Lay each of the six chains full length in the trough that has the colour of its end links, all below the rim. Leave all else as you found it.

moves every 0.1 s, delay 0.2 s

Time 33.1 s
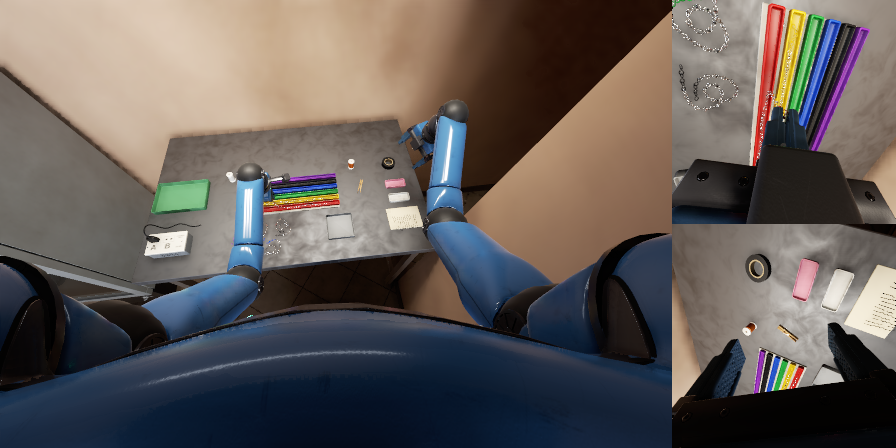C562 R568661406478593528548535420094e567623313 L434696379497595531489469594005e444641282

L470530496
L478522497500500501500
L485514498500500501500
L493506499
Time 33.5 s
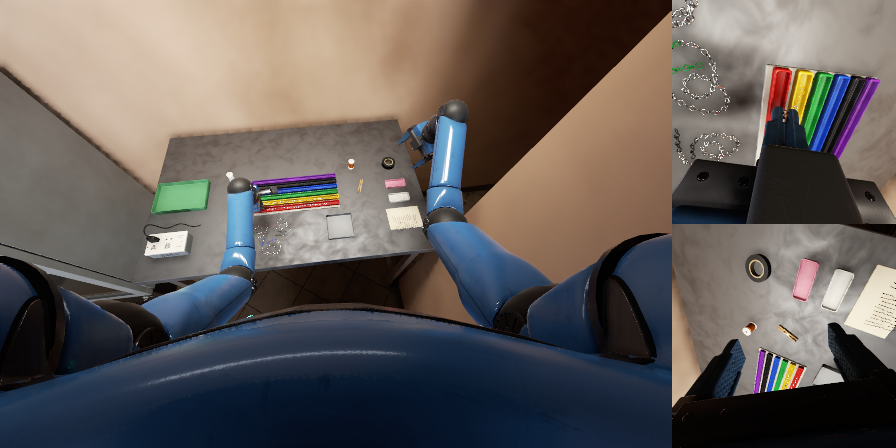C562 R568661406478593528548535420094e567623313 L421709377494595530489469595005e441641282

L498501499
hold
hold
L500500500500500500508
hold
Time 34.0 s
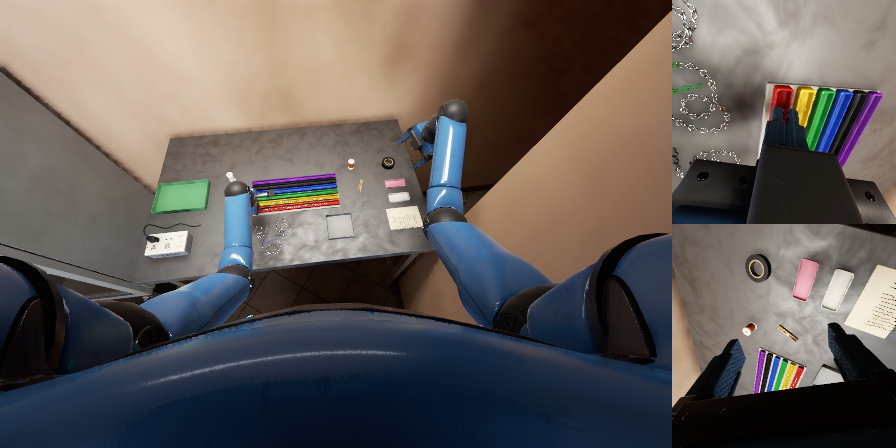C562 R568661406478593528548535420094e567623313 L419711377494595530489469595005e440641282

hold
hold
hold
hold
hold
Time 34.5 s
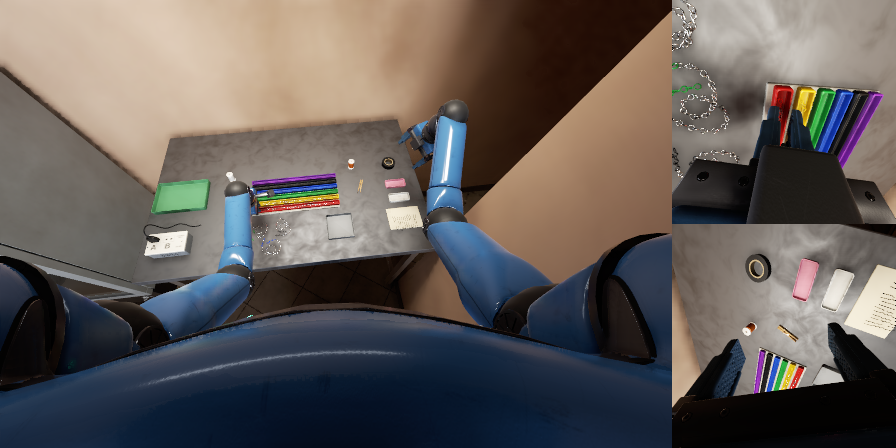C562 R568661406478593528548535420094e567623313 L419711377494595530489469595013e440641282

hold
L501491498498502503507
L503481495496504505500
L508472487494507508500
L515470477492510510500
L522479465490513511500
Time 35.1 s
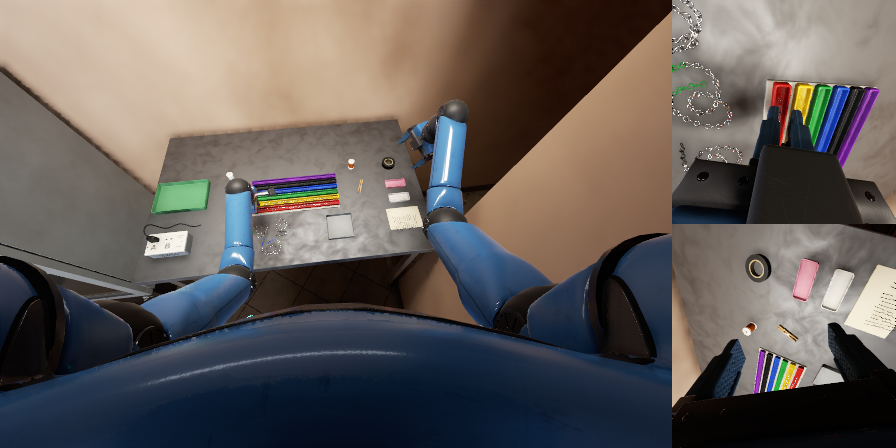C562 R568661406478594528548535420094e567623313 L420706375490596527495473596020e442642280

L527493457489516512500
L526507458489515512500
L522515464491513510500
L516517474493510508500
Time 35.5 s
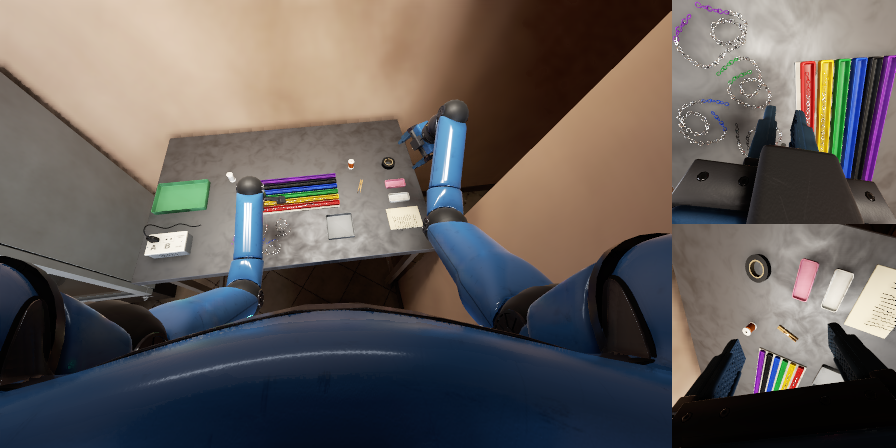C562 R568661406478593528548535420094e567623313 L430699360478596516518488598020e448646269

L509514485495506505500
L504507493497503502500
hold
hold
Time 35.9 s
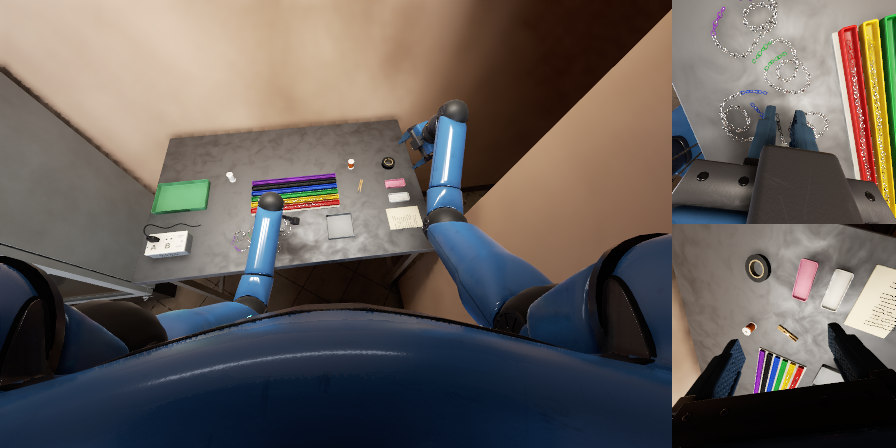C562 R568661406478593528548535420094e567623313 L436705350469595511531499595020e449647264

hold
L496515502500501500500
L492529503500502500500
L493528502
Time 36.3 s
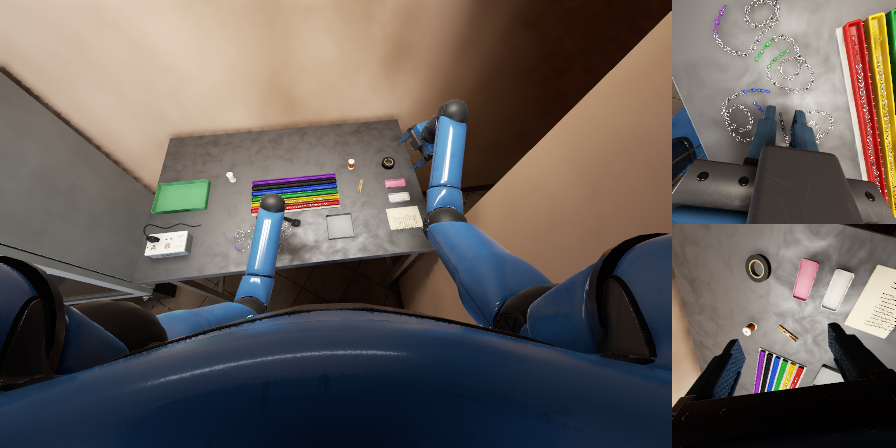C562 R568661406478593528548535420094e567623313 L436708350469595510532500595020e449647265

L497518502500501500500
L499510501
L501505500
L506502497500502500500
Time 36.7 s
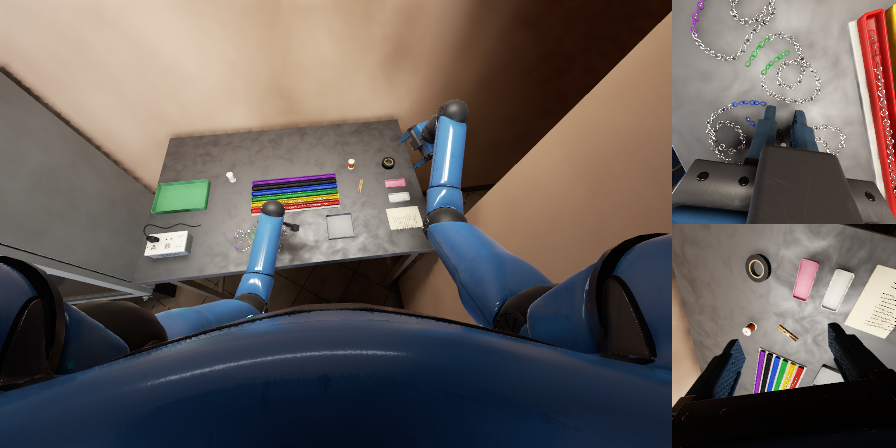C562 R568661406478593528548535420094e567623313 L434717351470595510534501594020e449646266

L510501496500503500500
L507501497
hold
hold
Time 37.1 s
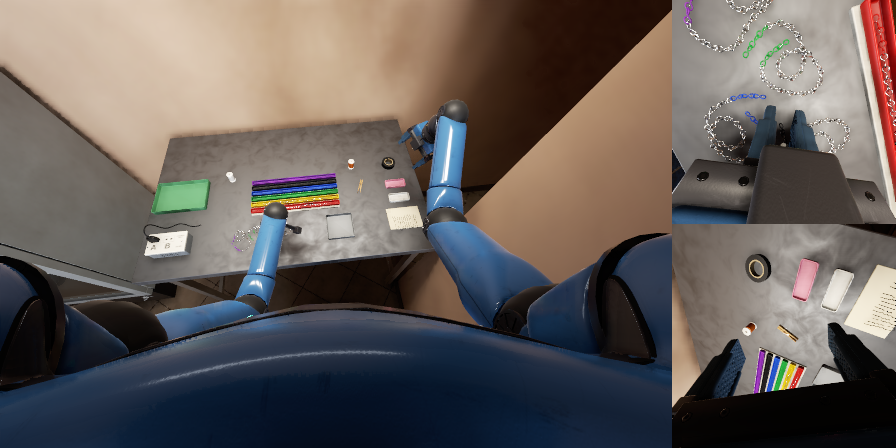C562 R568661406478593528548535420094e567623313 L437718350470595512536500593020e449647265

L500501499500500500486
hold
hold
hold
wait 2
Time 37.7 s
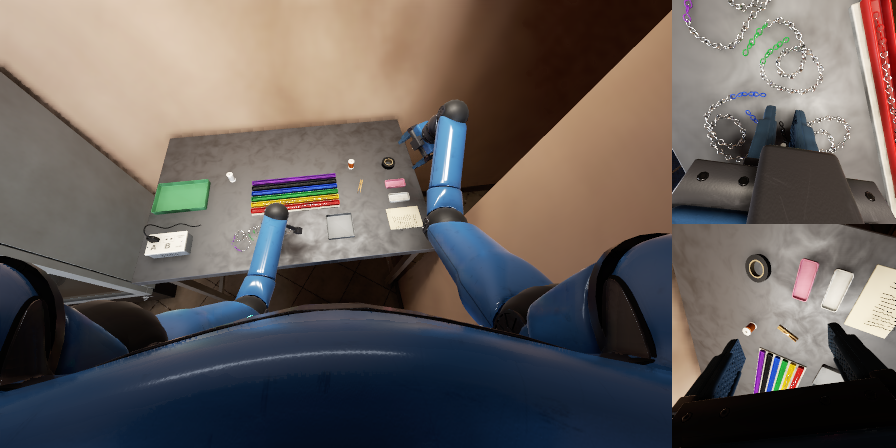C562 R568661406478593528548535420094e567623313 L437718350470595512536500593018e449647265

hold
hold
L500490501501501499500
L501478502
L503465505502499498500
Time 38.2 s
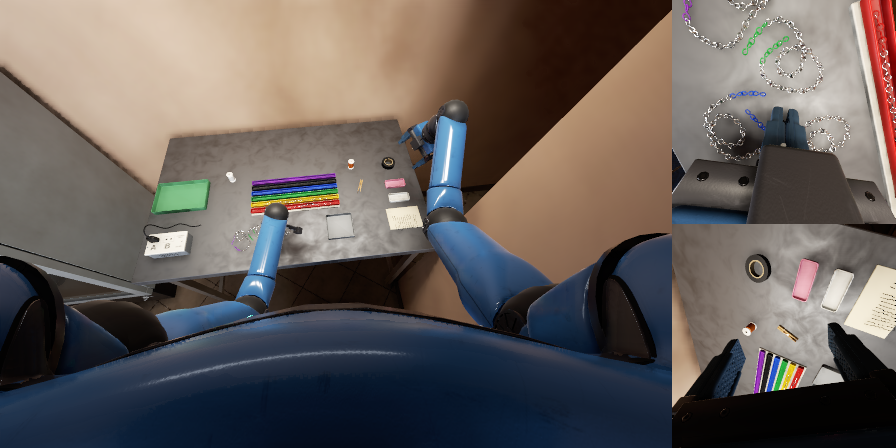C562 R568661406478593528548535420094e567623313 L437717350470595512537500593005e449647264

L504456507504498496500
L504452509505496495500
L505452510505495494500
L506452512505494493500
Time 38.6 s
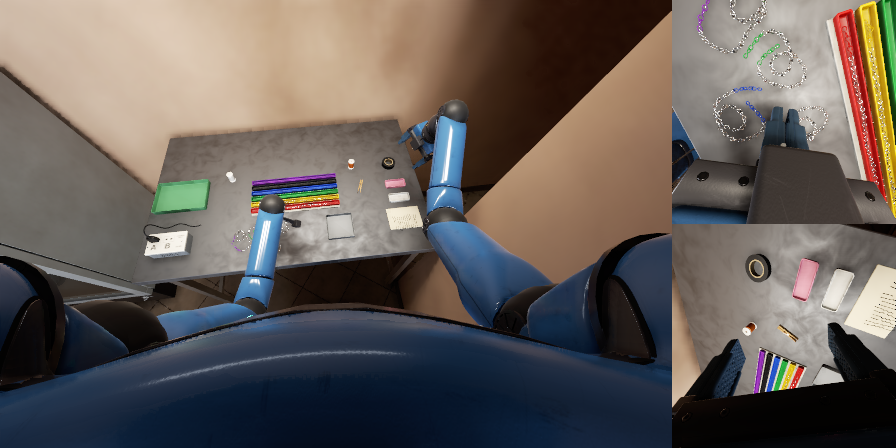C562 R568661406478593528548535420094e567623313 L438701352474595516535494593005e449647263

L506453513504493492500
L506453514504492492500
L506453514505492492500
L507453513506492491500
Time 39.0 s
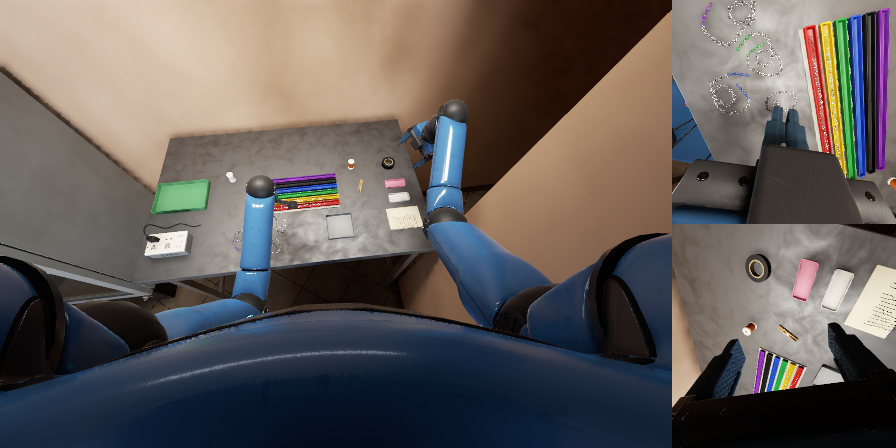C562 R568661406478593528548535420094e567623313 L441680358483596521525483595005e449645270

L507453512507493491500
L507453511508493491500
L506455511508492491500
L505463510508492492500
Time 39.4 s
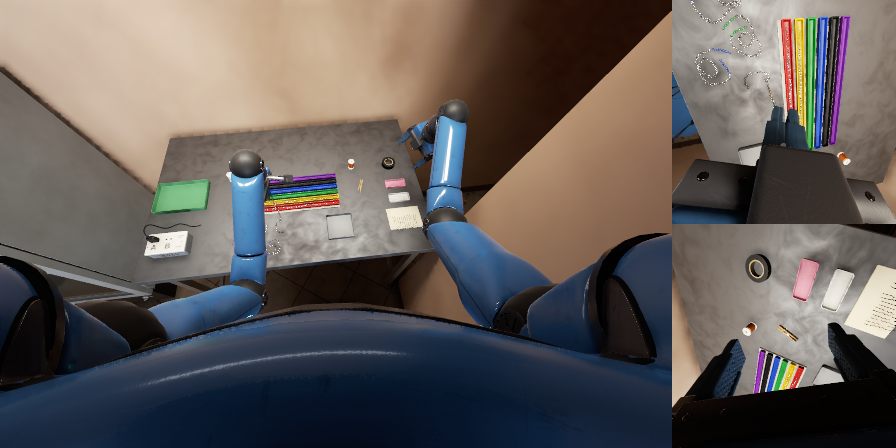C562 R568661406478593528548535420094e567623313 L444659363493595530510471595005e448643278

L504472508508492493500
L503480504506491493500
L502485502504491494500
L501488500503491495500
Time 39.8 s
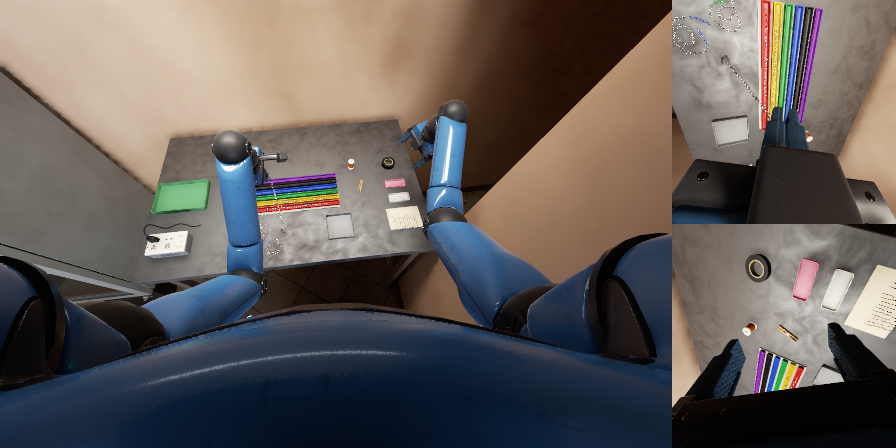C562 R568661406478593528548535420094e567623313 L446644367499591540494460591005e447641282

L500491499503490495500
L500494499503490495500
L500495499503491495500
L501495499502492496500
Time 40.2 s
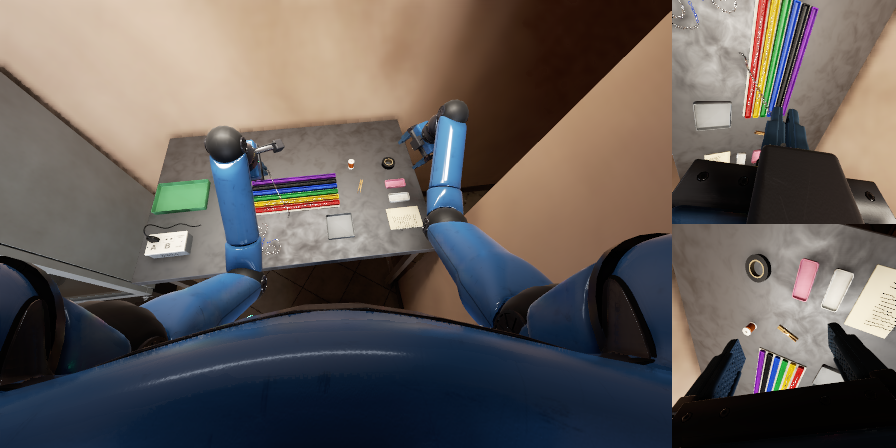C562 R568661406478593528548535420094e567623313 L446639367501589545477456587005e447641282

L500496499502493496500
L500496499502494497500
L501496499501496498500
L503496502500499499500
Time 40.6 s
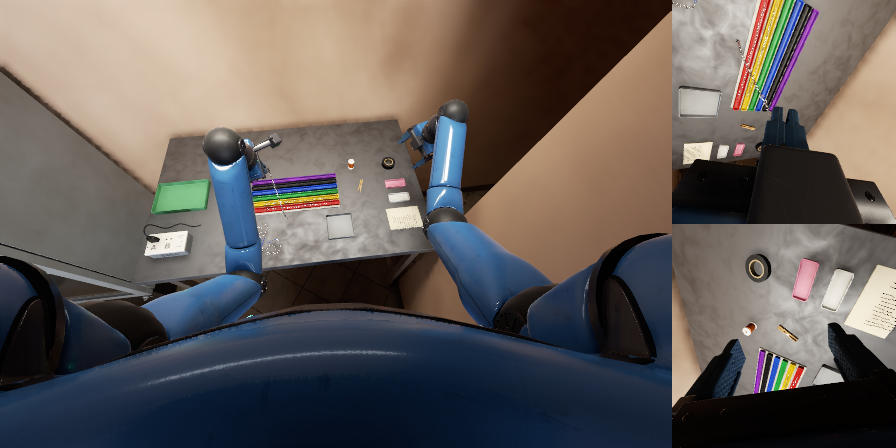C562 R568661406478593528548535420094e567623313 L446637367501588548465455582005e447641281

L506494506500501500500
L509491509502502500500
L511487511503503500500
L513485514502503500500
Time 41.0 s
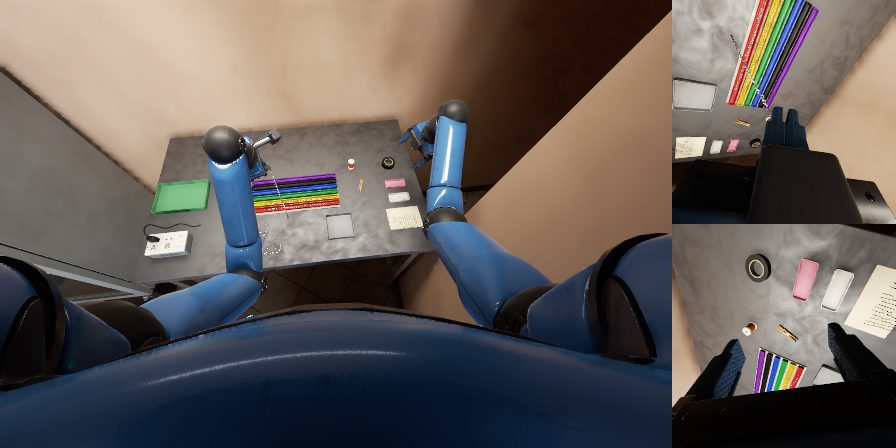C562 R568661406478593528548535420094e567623313 L448635369501587549463455581005e448640284

L517485517501503500500
L521490521499504500500
L524494525497505500500
L528497529495506500500
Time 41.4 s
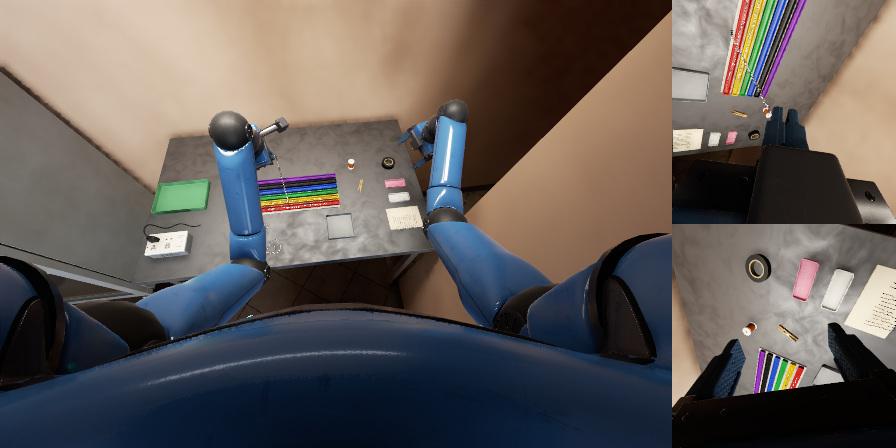C562 R568661406478593528548535420094e567623313 L455629376504586551467453582005e451636293

L530499530494506501500
L530499531493505501500
L531499531493505501500
L531499530493505501500
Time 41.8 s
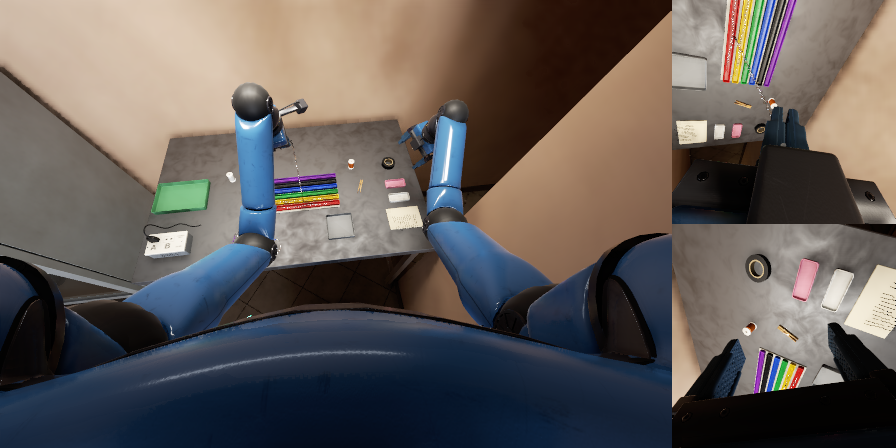C562 R568661406478593528548535420094e567623313 L467628389507590543474460588005e457626305

L530499530493504501500
L528498528495504501500
L525498526498503501500
L522499522500503500500
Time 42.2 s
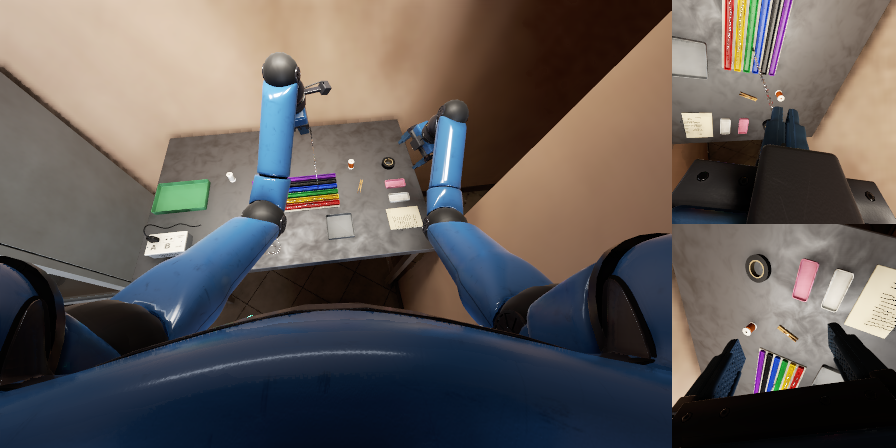C562 R568661406478593528548535420094e567623313 L480628402507595531481471594005e463612318

L518500519
L515503515500502499500
L512505512
L509508509501501500500
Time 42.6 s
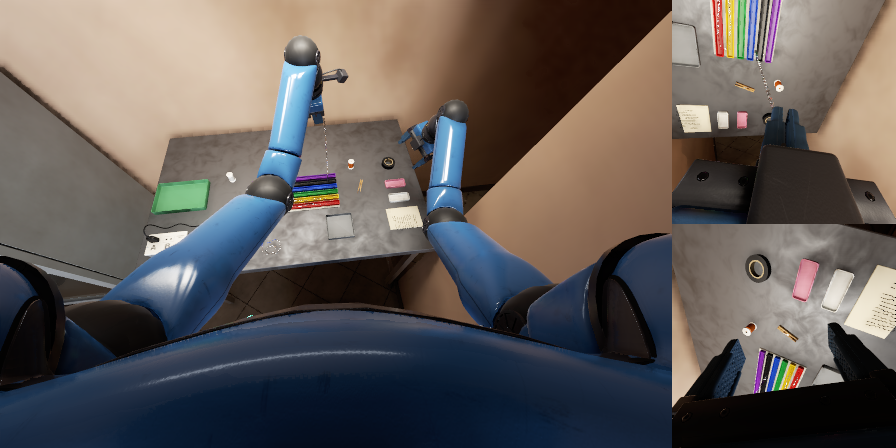C562 R568661406478593528548535420094e567623313 L490628412508595530485472595005e467602323

L506508507
L503505503
L501501501
hold
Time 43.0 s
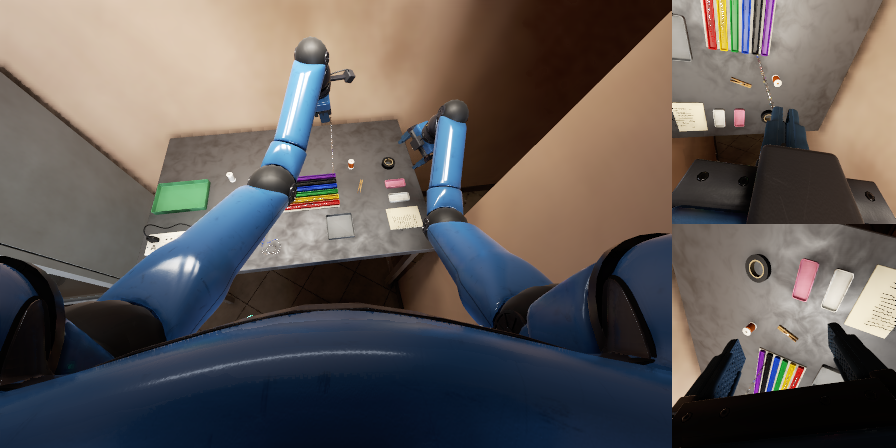C562 R568661406478593528548535420094e567623313 L493631416508595530486472595005e469600324

hold
hold
hold
hold
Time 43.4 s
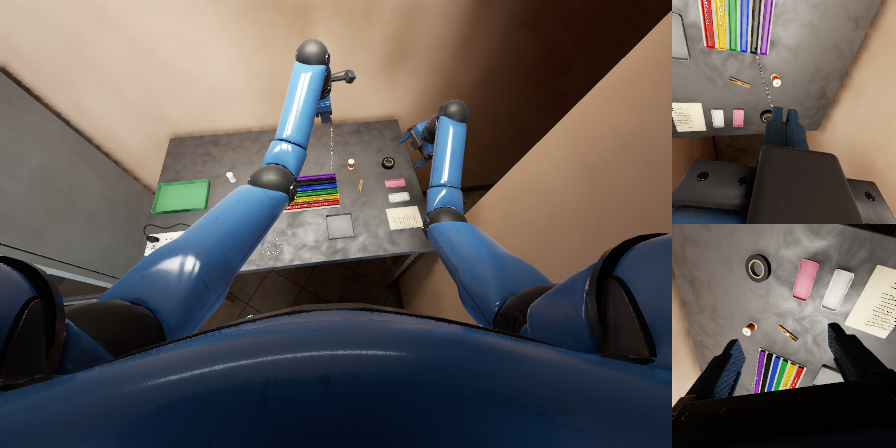C562 R568661406478593528548535420094e567623313 L493632416509595530486471595005e469599324

hold
hold
L497501499
L494502499
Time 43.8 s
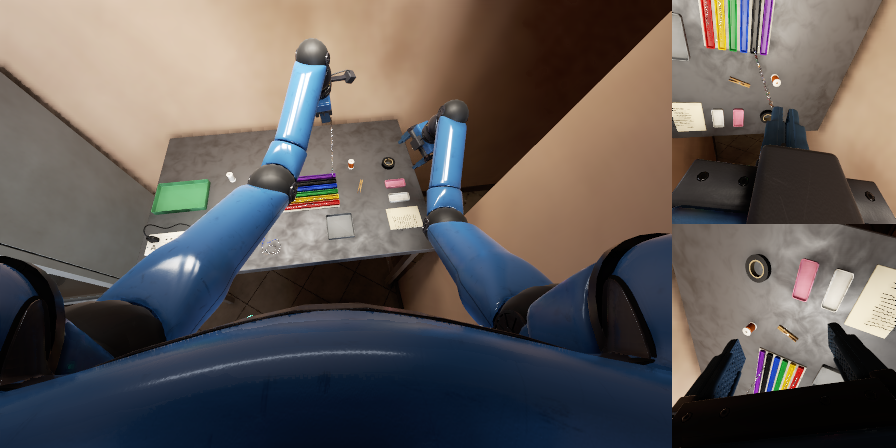C562 R568661406478593528548535420094e567623313 L493632416509595530486471595005e469600324

L490505499
L487508498501500501500
L484512497502500501500
L481516497502500500500
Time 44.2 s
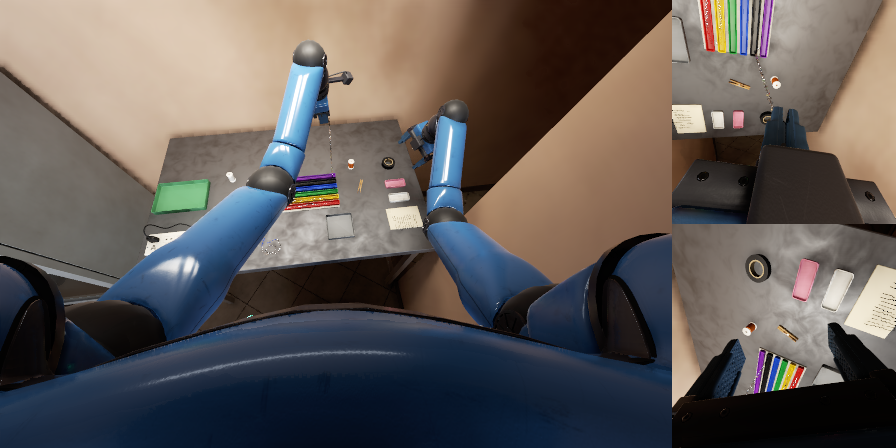C562 R568661406478593528548535420094e567623313 L490633416508595530486471595005e467602323

L477522497503500500500
L472527497504500501500
L468532496504500501500
L465535496504499501500
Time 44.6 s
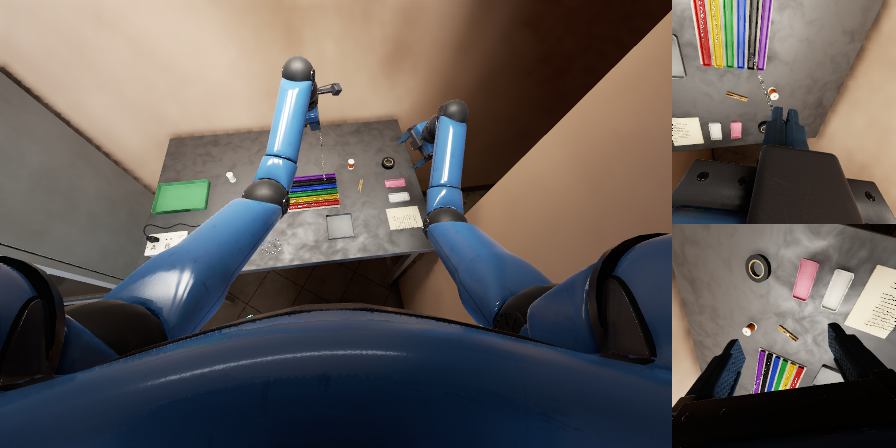C562 R568661406478593528548535420094e567623313 L481642414508594534487467594005e461612318

L464537496504499502500
L464537496505499502500
L463537495505499502500
L462537495505500503500
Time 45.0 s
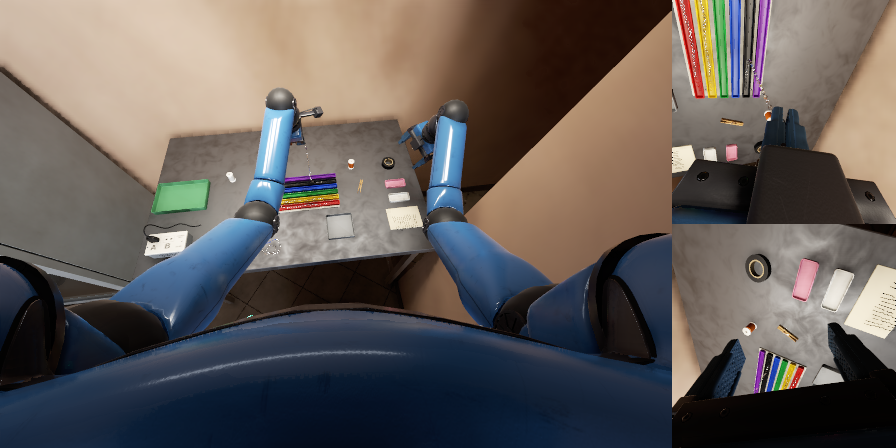C562 R568661406478593528548535420094e567623313 L466658413505592540486461591005e454622310

L462537495505500503500
L463537495504499503500
L462537495504499503500
L462537495505499503500
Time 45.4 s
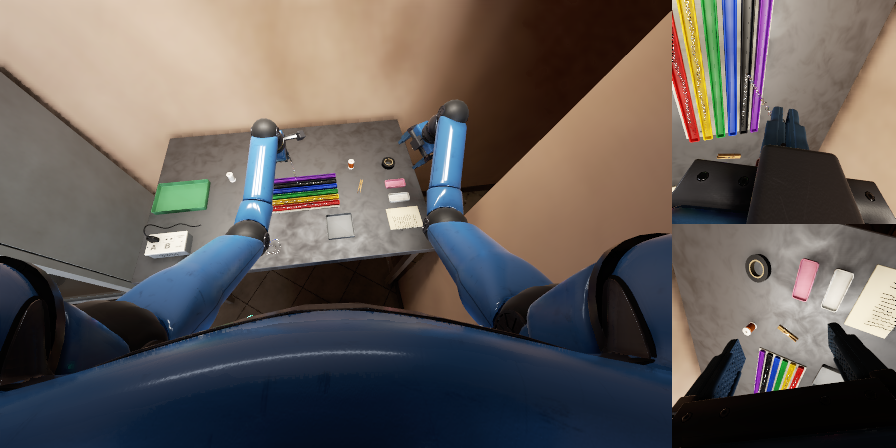C562 R568661406478593528548535420094e567623313 L449674411502589546488454588005e448629303

L463537495505499504500
L463537495504499504500
L463536495504499504500
L464535495504499504500
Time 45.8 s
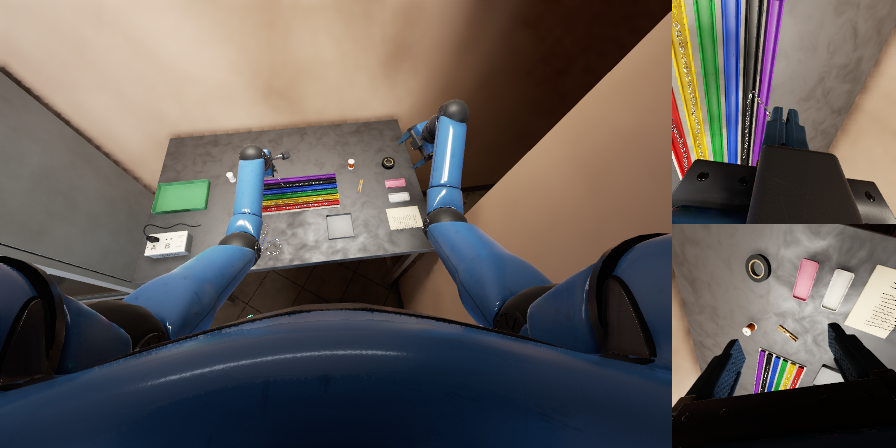C562 R568661406478593528548535420094e567623313 L433691409497585552489448585005e442631299

L467530494503498504500
L470524494503498504500
L478517496503499503500
L486510497
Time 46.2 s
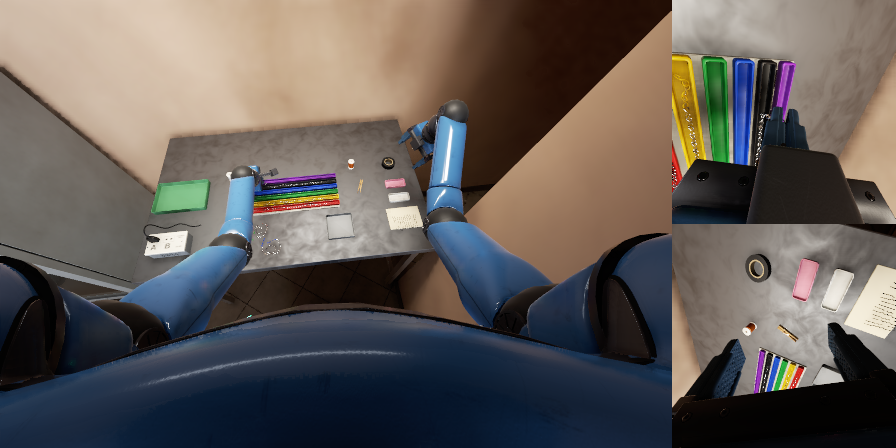C562 R568661406478593528548535420094e567623313 L417706406491582556490443582005e437631299

L493504498500500501500
hold
hold
L500499500
